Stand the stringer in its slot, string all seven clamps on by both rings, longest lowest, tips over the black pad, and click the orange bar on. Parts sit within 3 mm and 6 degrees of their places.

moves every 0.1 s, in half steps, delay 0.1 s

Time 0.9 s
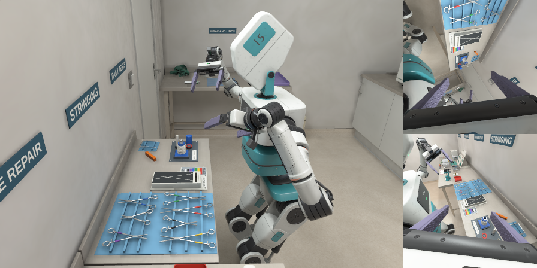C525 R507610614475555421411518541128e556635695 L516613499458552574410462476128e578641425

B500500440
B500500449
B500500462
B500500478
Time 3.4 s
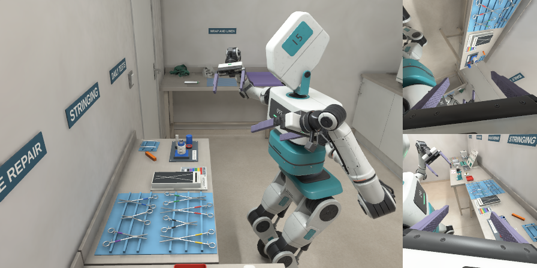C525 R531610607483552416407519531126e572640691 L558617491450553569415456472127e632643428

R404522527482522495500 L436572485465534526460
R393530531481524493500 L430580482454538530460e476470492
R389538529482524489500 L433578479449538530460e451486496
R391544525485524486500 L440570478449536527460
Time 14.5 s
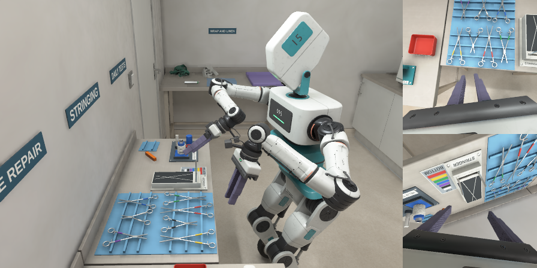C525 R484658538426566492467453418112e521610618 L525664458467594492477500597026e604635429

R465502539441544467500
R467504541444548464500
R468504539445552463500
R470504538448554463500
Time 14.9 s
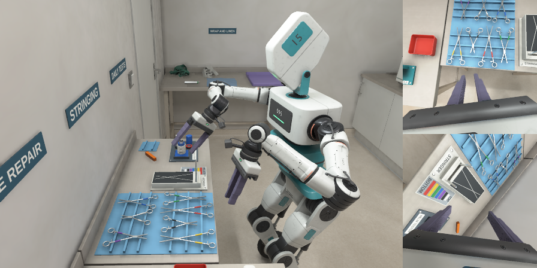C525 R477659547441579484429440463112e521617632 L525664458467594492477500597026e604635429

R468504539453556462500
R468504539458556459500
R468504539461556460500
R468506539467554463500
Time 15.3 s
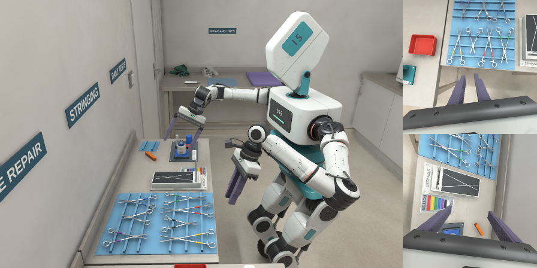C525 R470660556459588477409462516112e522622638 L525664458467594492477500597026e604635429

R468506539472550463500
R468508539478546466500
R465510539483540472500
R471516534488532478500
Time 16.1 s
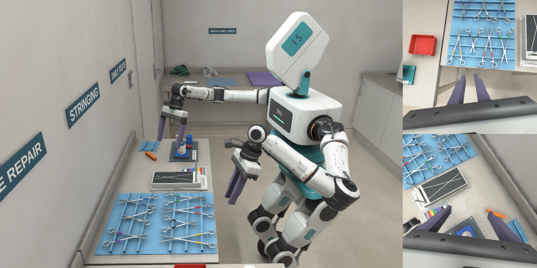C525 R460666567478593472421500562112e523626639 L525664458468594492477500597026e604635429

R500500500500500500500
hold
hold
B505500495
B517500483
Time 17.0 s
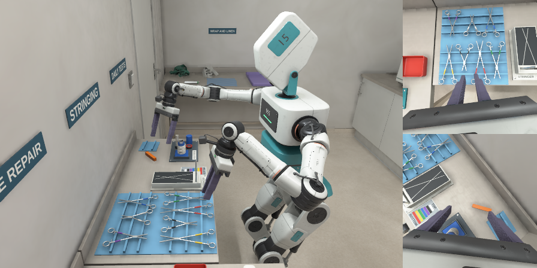C525 R444666586474593475430500572112e516626649 L494665469467594496490500599026e569635430

B542498457
L503498500 B528499471
R503496497 L504498499 B511499487
R503494495 L507498496
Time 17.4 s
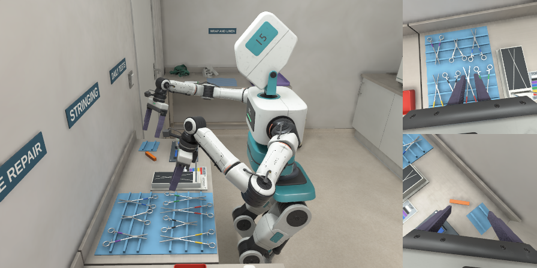C525 R433666601473593477437501578112e511626657 L472665480467594499499501600026e543635433

hold
hold
R499504501
hold
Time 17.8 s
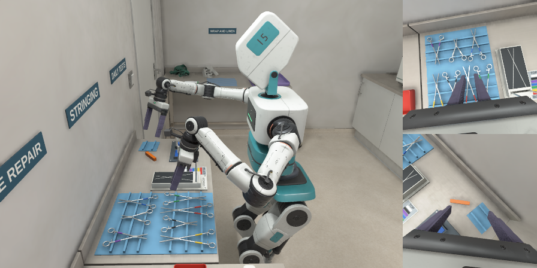C525 R434666600472593477437500578112e511626656 L473665479467594499499500600026e544635433

hold
hold
L500514497
L500530494
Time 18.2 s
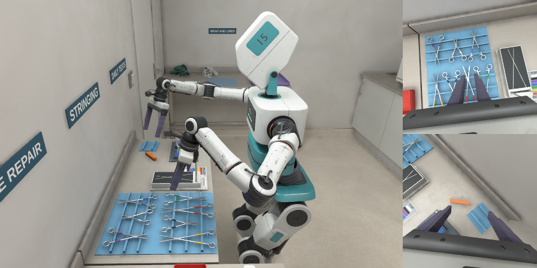C525 R434666600472593477437500578112e511626656 L473666479466594499499500600026e545635433

L501550489
L499562484
L501568486
L502566490500502500500
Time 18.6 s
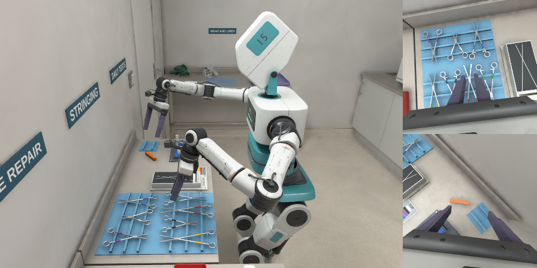C525 R434666600472593477437500578112e511626656 L473678476467594499499500600026e551638430

L502552496
L499534499
L500518500
L500506500
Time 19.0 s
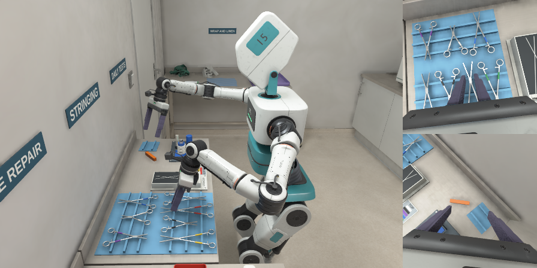C525 R434666600472593477437500578112e511626656 L473687475467594500500500600026e553639430

hold
hold
L500504500500498500500
L501510499
L501514499
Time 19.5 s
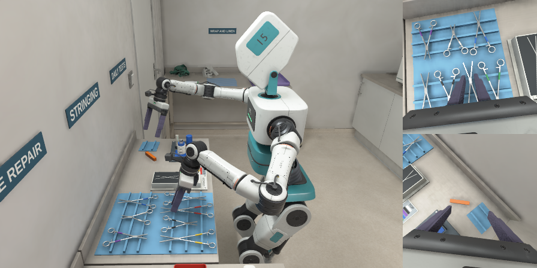C525 R434666600472593477437500578112e511626656 L474688475467594499499500600026e553639430

L501512499
L500506500
hold
hold
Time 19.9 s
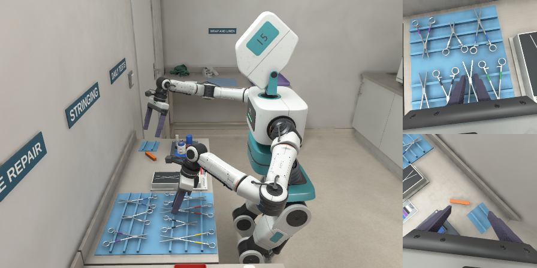C525 R434666600472593477437500578112e511626656 L474690475467594499499500600026e554640430

L500500500501500499474
hold
hold
hold
hold
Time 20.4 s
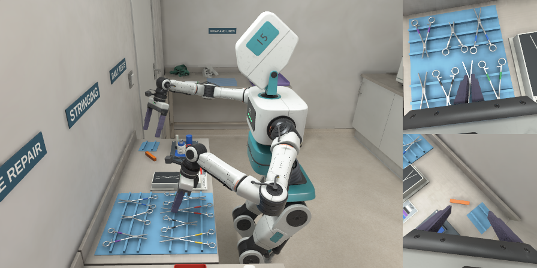C525 R434666600472593477437500578112e511626656 L474690475467594500499500600008e554640430

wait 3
L500478500
L500456503
L498432513
L491416526
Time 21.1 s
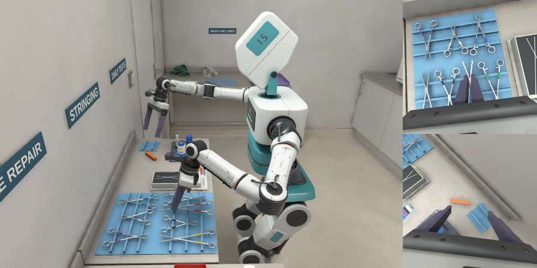C525 R434666600472593477437500578112e511626656 L474683476467594500499500600008e551638430

L484416552
L479428578e415484546
L472450598e413466553
L471472609e420454555
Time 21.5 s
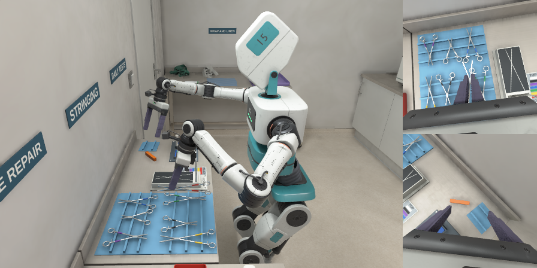C525 R434666600472593477437500578112e511626656 L470666489467595500499500600008e534634440

L470490613e426464564
L468498612e432470569
L472502603e442472568
L477504591e454486563
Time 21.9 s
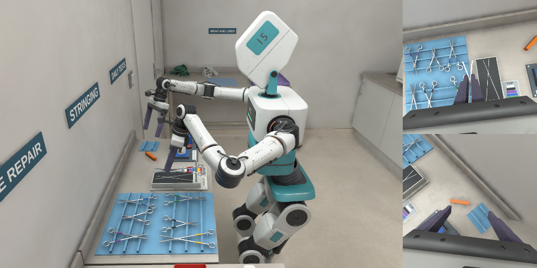C525 R434666600472593477437500578112e511626656 L463664513468595499499500600008e518626455

L481506568e467498551
L488510543e480500534
L495510521
hold
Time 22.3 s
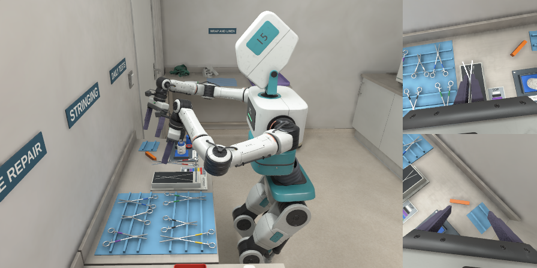C525 R434666600472593477437500578112e511626656 L460666527467595500499500600008e513626463

hold
hold
hold
hold
L500508500
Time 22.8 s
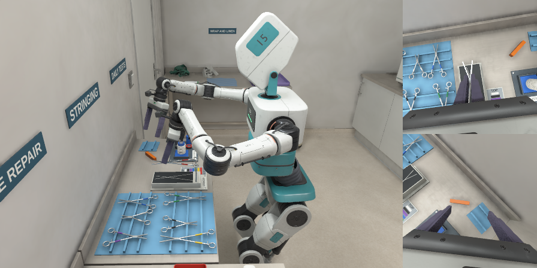C525 R434666600472593477437500578112e511626656 L459666527467594500499500600008e513626463

L499520501500502500500
L499532501
L500538500
L500544500
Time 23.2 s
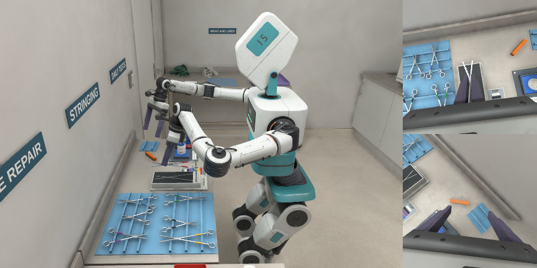C525 R434666600472593477437500578112e511626656 L459671527467594500500500600008e514629462

L501546501
L501546501
L500540500
L500532500
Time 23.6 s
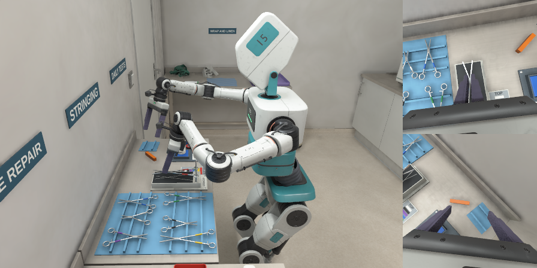C525 R434666600472593477437500578112e511626656 L459681527467594500500500600008e515633461

L500522500
hold
L500502500
L500500500
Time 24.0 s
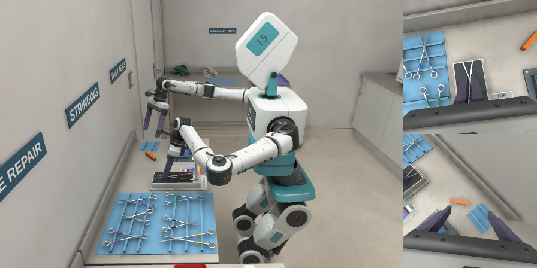C525 R434666600472593477437500578112e511626656 L459685527467594500500500600008e515635461

hold
L500500500500500500518
hold
hold
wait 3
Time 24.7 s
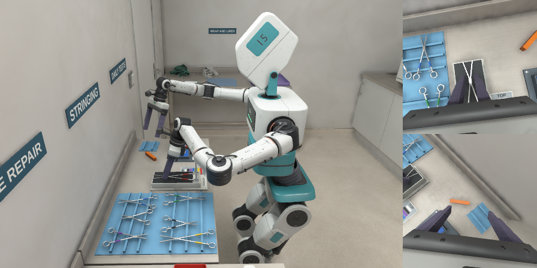C525 R434666600472593477437500578112e511626656 L459685527467594500500500600026e515635461

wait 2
L502482493
L504466480
L508466449
L516476419
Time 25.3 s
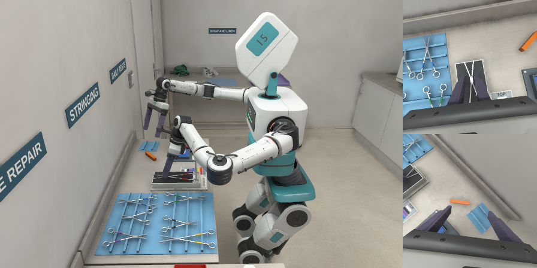C525 R434666601472593477437500578112e511626656 L460680524467594500500500600026e517632457

L520484396
L522490386
L523494382
L522496381
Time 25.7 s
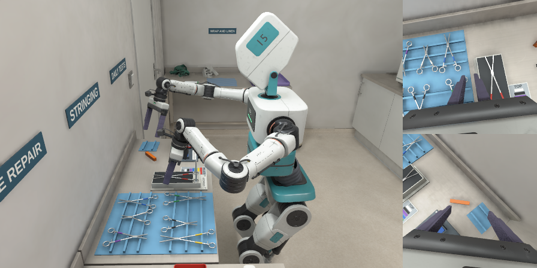C525 R434666600472593477437501578112e511626656 L464677501467594501500499600026e533631440

L523500382
L522502384
L521502382
L522504381499498499500
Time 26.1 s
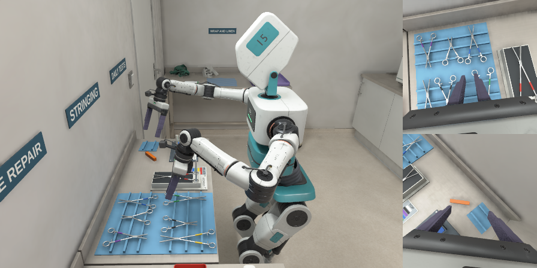C525 R434666600472593477437501578112e511626656 L469677475467594501500499600026e552629428

L523508382
L522514386
L520522396
L518530412
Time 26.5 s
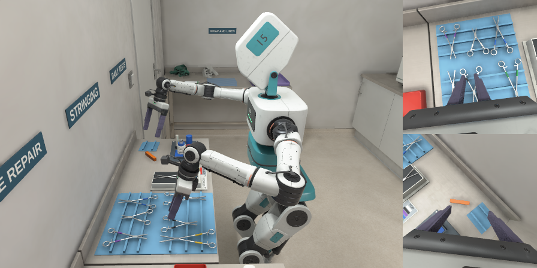C525 R434666600472593477437501578112e511626656 L474679450467595500499500600026e568626424

L510536442
L504536472
L500522492
hold
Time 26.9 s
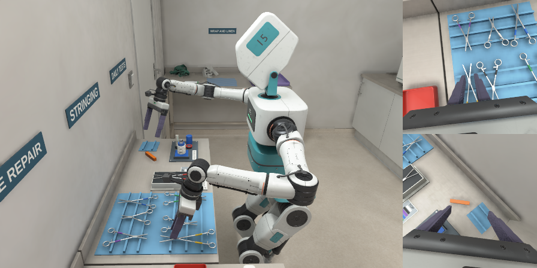C525 R434666600472593477437500578112e511626656 L476687439468595500500500600026e572625423

hold
hold
L501506499
L503512497
L501514499
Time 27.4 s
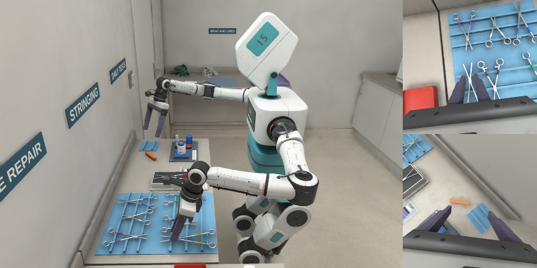C525 R434666600472593477437500578112e511626656 L477688439468595500499500600026e572625423

L500512500
hold
hold
L500500500499500501474
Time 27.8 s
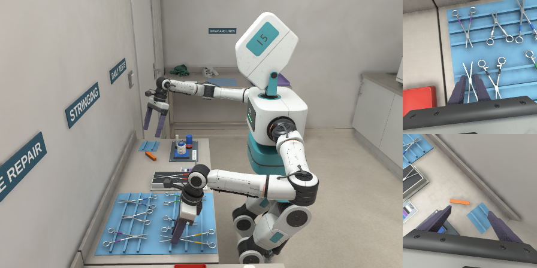C525 R434666600472593477437500578112e511626656 L477690438468595500499500600026e572625423

hold
hold
hold
hold
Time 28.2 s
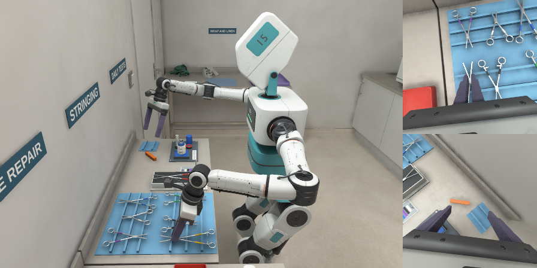C525 R434666600472593477437500578112e511626656 L477690438467594499499501600008e572625423

hold
L500480500
L498458504
L498436515
L495424534
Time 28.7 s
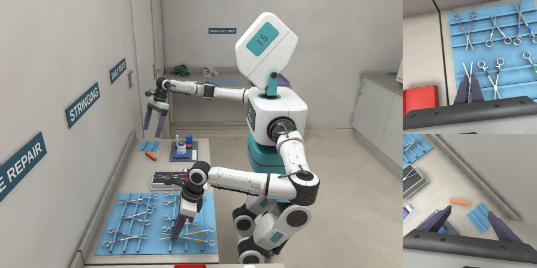C525 R434666600472593477437500578112e511626656 L477684439467594499499501600008e572625423

L491426559
L487436581e446496508
L482452597
L481466605
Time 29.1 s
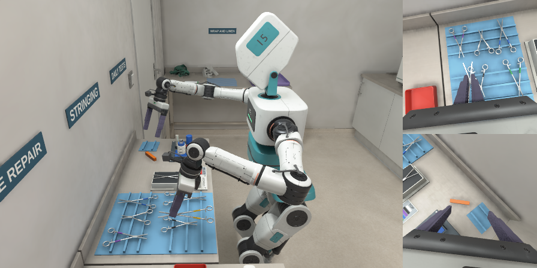C525 R434665600472593477437500578112e511626656 L474668453467594499499501600008e561625425

L483480610
L481486611
L481492614
L482498612
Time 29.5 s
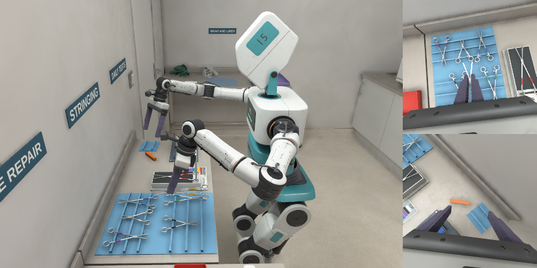C525 R434666600472593477437500578112e511626656 L470664478467594499499501600008e543626433

L482500612
L481500611
L482502612
L481502611
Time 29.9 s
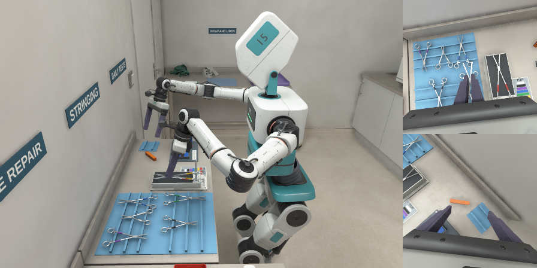C525 R434666600472593477437500578112e511626656 L466664502467594499499501600008e525626447

L483502601
L487504587
L491508565
L492508542
